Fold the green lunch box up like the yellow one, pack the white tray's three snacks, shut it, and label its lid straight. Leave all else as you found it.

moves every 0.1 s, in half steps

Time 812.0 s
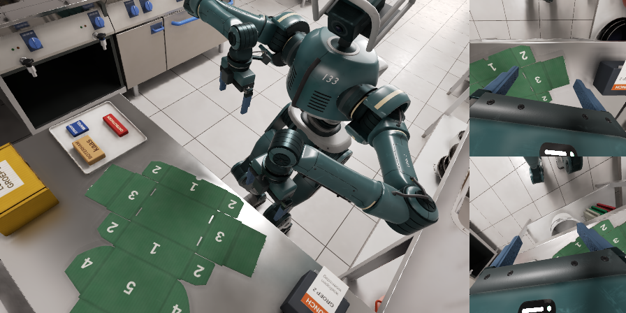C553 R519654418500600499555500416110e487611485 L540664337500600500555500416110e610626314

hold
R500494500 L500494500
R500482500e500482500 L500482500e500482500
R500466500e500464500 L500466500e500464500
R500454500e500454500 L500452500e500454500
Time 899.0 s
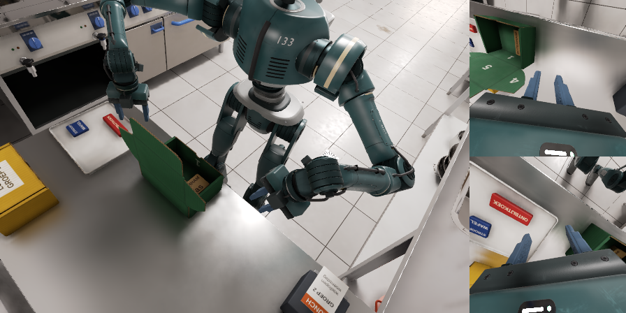C553 R438678414500600500600500508068e424610486 L535659332458589517562542434029e622641346

R430522535499430502500e504506539
R430524535500430500500e504508539
R431522533499430502500e505508535
R438520530499434502500e505506525
R460512519499458502500
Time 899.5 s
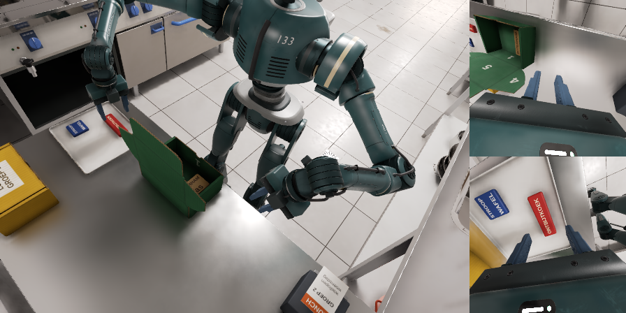C553 R420684423500600500576500565068e425612496 L535659332458589517562542434029e622641346

R485504507500484500500
hold
R500500500
R500504500502500501497
R498520503502500501496
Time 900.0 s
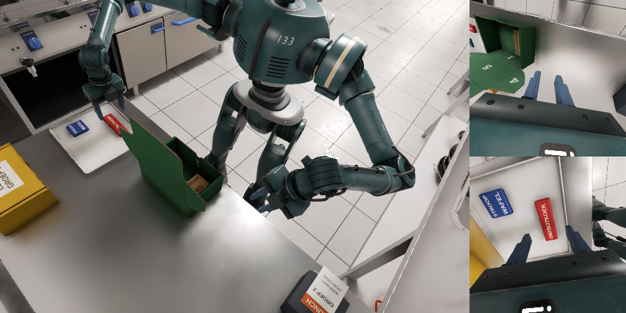C553 R418685424500600500571500570066e425612496 L535659332458589517562542434029e622641346

R498538503
R498548503500500500497
R498550503
R499548502500500500497
R500544500
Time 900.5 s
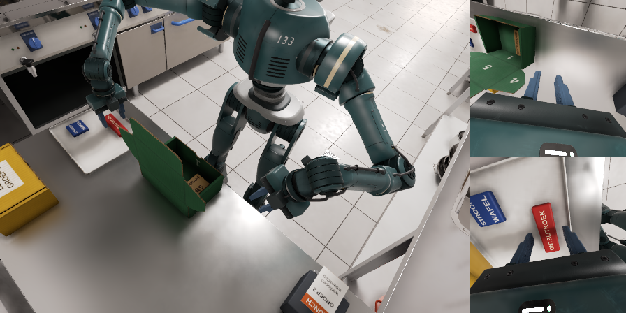C553 R418697424500600501571500570058e425616494 L535659332458589517562542434029e622641346

R500528500500500500497
R500510500
R500500500497500501497
hold
R500500500500500500497
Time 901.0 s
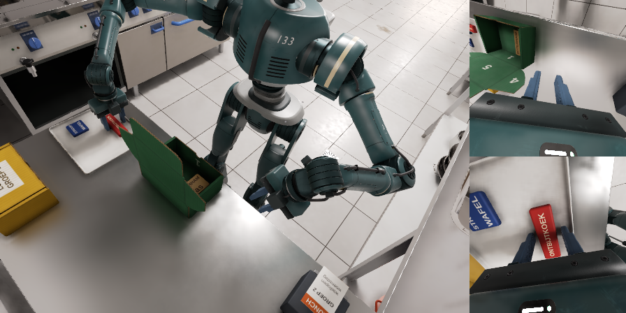C553 R418700425500600500571500570052e425617494 L535659332458589517562542434029e622641346

R500500500
R500500500500500500497
hold
R500500500500500500497
hold
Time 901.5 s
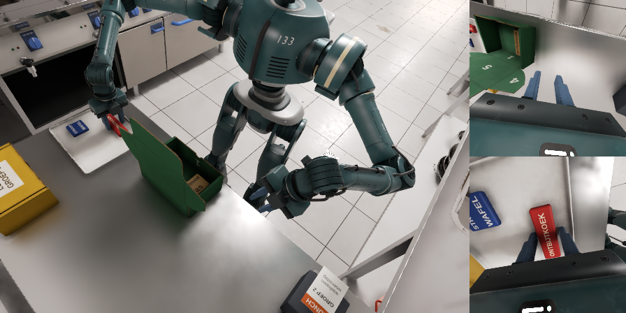C553 R418700424500600500571500571043e425617494 L535659332458589517562542434029e622641346

R500500500500500500497
hold
R500500500500500500497
hold
R500500500500500500497
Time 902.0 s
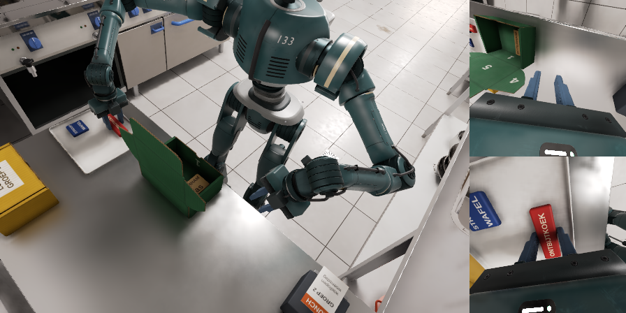C553 R418700424500600500571500571037e425617494 L535659332458589517562542434029e622641346

hold
hold
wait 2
R501456498500502500500
R505416496500506500500
R520412489500518500500e500472507
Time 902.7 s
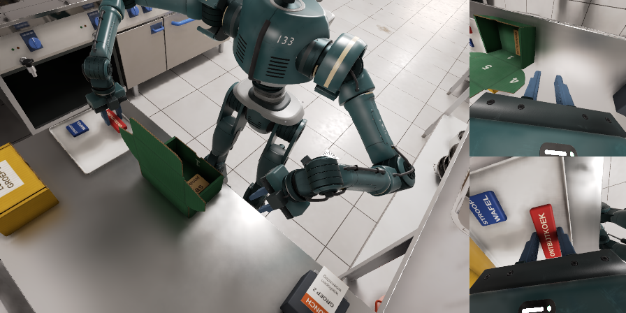C553 R418691424500600500572500569036e425615496 L535659332458589517562542434029e622641346

R532434481500534500500e498476492 Le503496499
R544454472501548498500
R554468467501558498500
R562476463501564498500
R564480459500568500500
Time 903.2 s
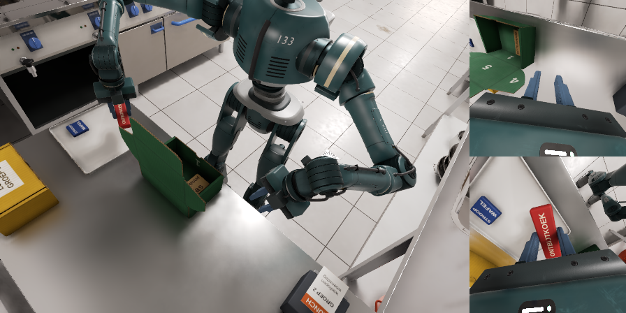C553 R431679417500600500595500531036e424611490 L535659332458589517562542434029e622640346

R564482459500568500500
R564482459501568498500e499486446
R567484459501568498500
R565484458500566500500
R567488452500560500500
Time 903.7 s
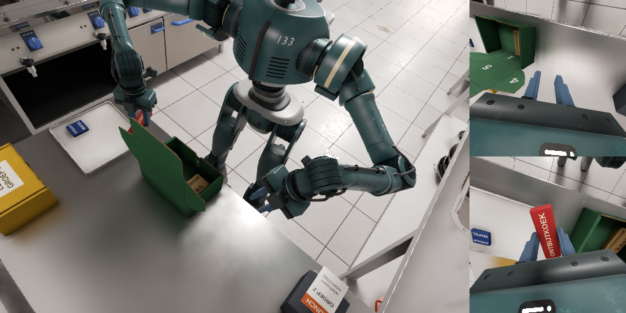C553 R448675405499600500595501470036e424608475 L535659332458589517562542434029e622640346

R569492445501550498500
R571498435501538498500e518494410
R573502429498528499500e526494406
R574506424498520499500e533502402
R573506422500516500500e540506403 Le500500500
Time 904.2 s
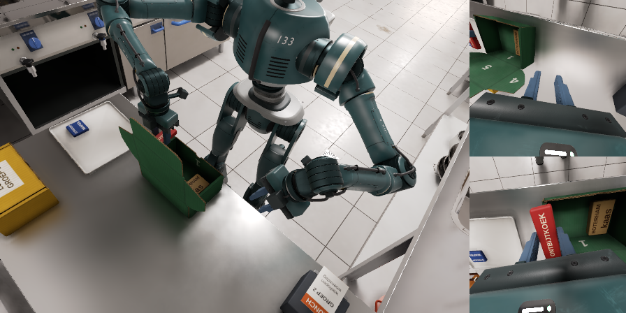C553 R467674388500600500580500441036e430608452 L535659332458589517562542434029e622640346

R574508420500514500500e551508401
R571508425500514500500e552510414
R544502453e536500447
R516502484e511500484
R498500499498500499500 Le502500501
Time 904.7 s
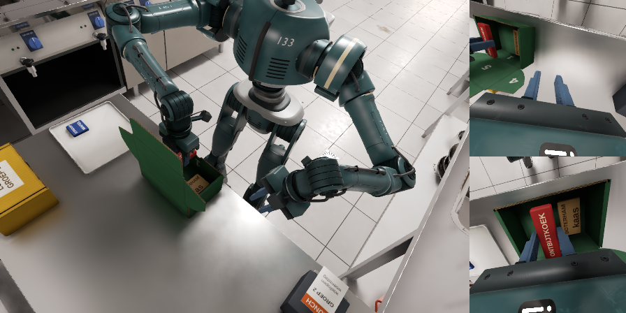C553 R481676373499600501575501434036e440609434 L535659332458589517562542434029e622640346

hold
hold
hold
hold
R497530498
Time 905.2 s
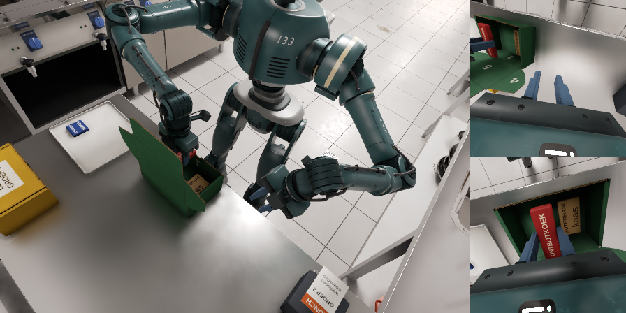C553 R481676373500600500575500433036e439610434 L535659332458589517562542434029e622640346

R493562495e503528492
R495576494e506530492
R495570494
R495562497
R497554498
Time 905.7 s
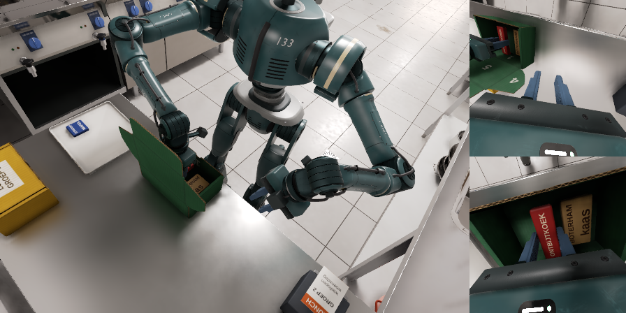C553 R479693372500600500575500434036e441618433 L535659332458589517562542434029e622641346

R497546498
R499534497
R500520500
R502506501500500500509
hold
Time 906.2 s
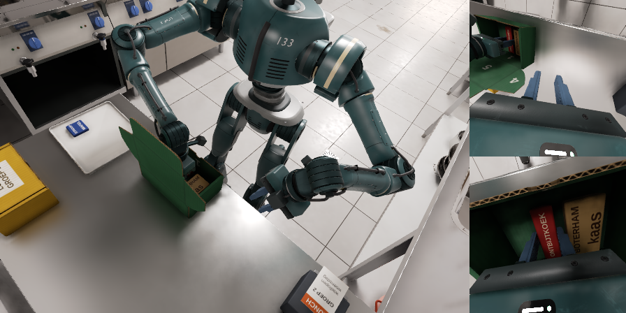C553 R479700371500600500575500434037e442622432 L535659332458589517562542434029e622641346

R500502500
hold
hold
hold
R502454504
R504412508
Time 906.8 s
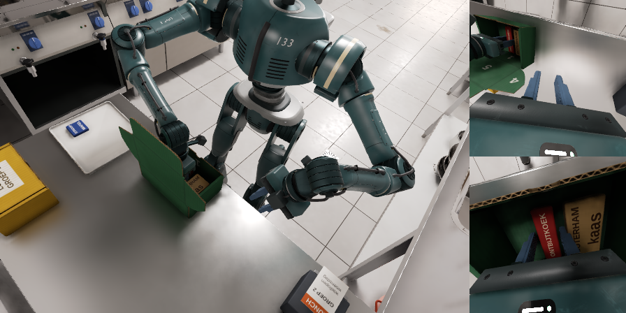C553 R479698372500600500575501434045e441621432 L535659332458589517562542434029e622641346

R500396510
R495408518500498500507e484450520
R482426529500494500500e477454533 Le500500500
R471446543500490500515
R455468559500484500500
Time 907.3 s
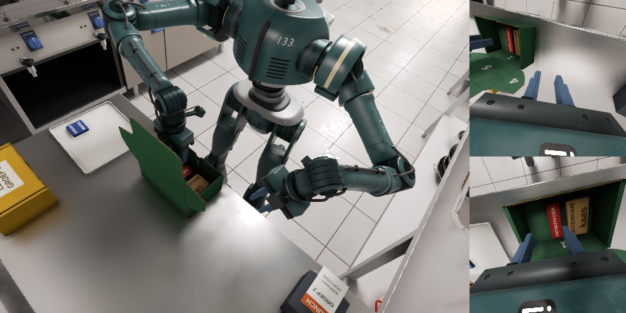C553 R476676378500600500577500437060e436609440 L535660332458589517562542434029e622641346

R441480569500482500515
R434496578502480501500
R431500579502478501515e466498596
R429504575500474500500e473500596
R424506569500472500505e479504597
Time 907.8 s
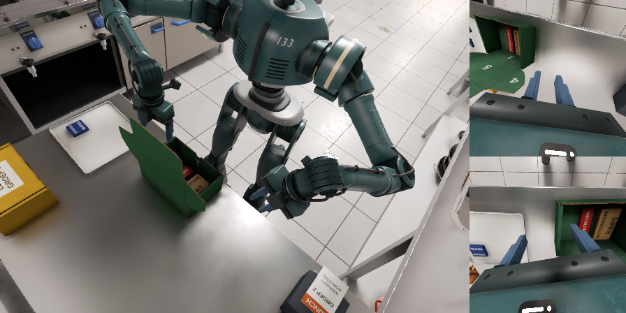C553 R459673398500600499588500453087e426608465 L535659332458589517562542434029e622641346

R417510557500466500500e487506586
R409512544502458501500
R404516531502452501500
R398520525500448500500
R394520520499446502500
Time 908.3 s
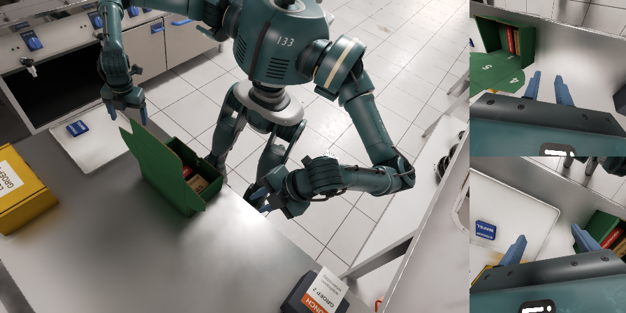C553 R434677409500600500600499491089e424611483 L535659332458589517562542434029e622641346

R395520518499444502500
R397518516499442502500
R397518516499442502500e501504506
R394520517501444503500e501500496
R394520517501444503500
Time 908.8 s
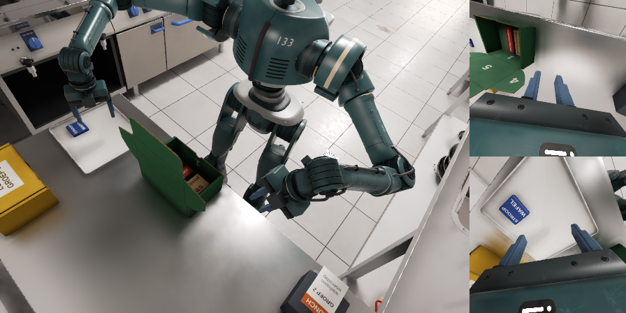C553 R406682414500600500591500541089e424613486 L535659332458589517562542434029e622641346

R397520516499444502500
R404518516499446502500
R440512510499466502500
R479504502
hold
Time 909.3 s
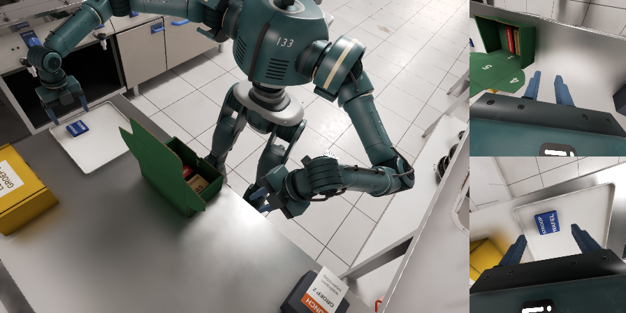C553 R387686418500600500571500570089e424616482 L535659332458589517562542434029e622641346

R501498498502498501500
hold
R501500498500500500500
R501504498500502500497e501494498 Le505492503
R500522500e500500493
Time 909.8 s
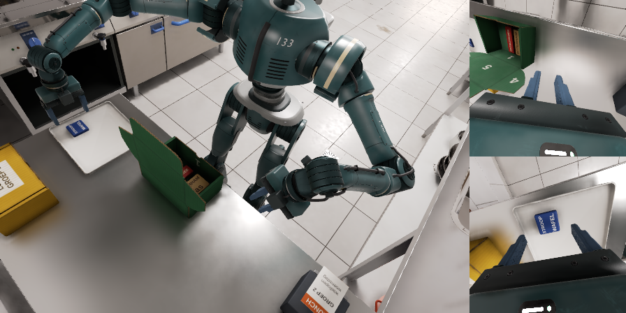C553 R387686418500600500571500570087e424615481 L535659332458589517562542434029e622641346

R500540500500500500497
R502550501
R501548498500500500497
R501548498
R501544498500500500497
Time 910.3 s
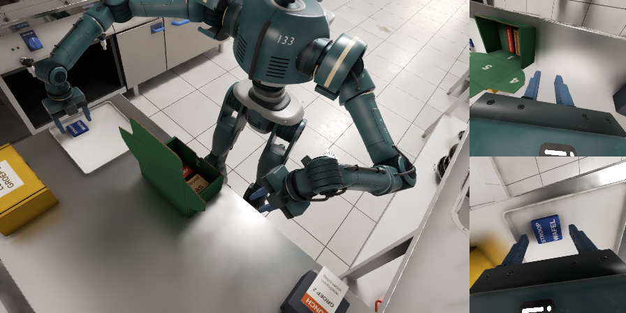C553 R388698417500600500571500570081e424620479 L535659332458589517562542434029e622640346

R500528500
R500510500500500500497
hold
R500500500500500500497
R500500500
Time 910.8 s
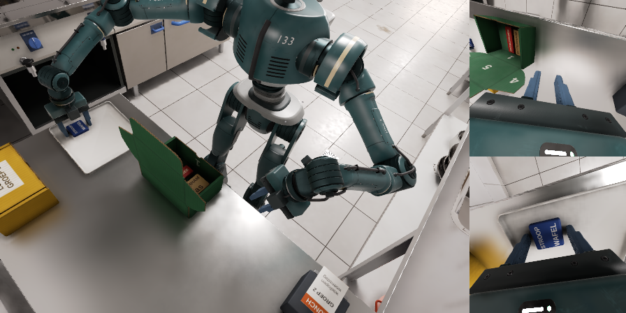C553 R388701417500600500571500570072e424621478 L535659332458589517562542434029e622640346

R500500500500500500497
hold
R499500502500500500497
hold
R500500500500500500497
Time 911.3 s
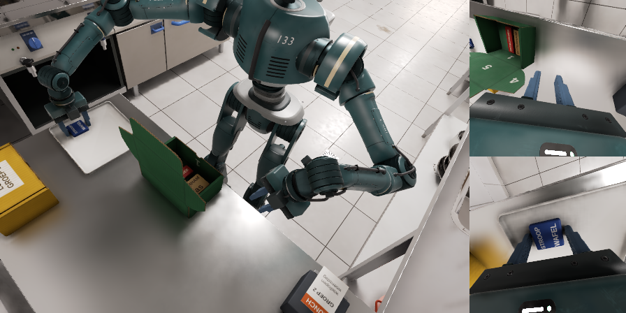C553 R387701418500600500571500570066e424621478 L535659332458589517562542434029e622640346

hold
R500500500500500500497
hold
R500500500500500500497
hold
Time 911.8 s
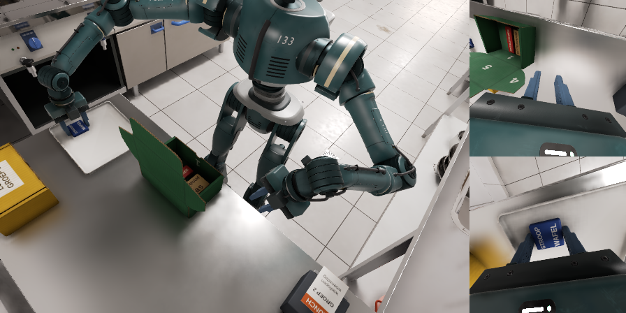C553 R388701418500600500571500570057e424621478 L535659332458589517562542434029e622640346

R500500500500500500497
hold
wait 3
R503456499
R508418498
R526412494e498460528
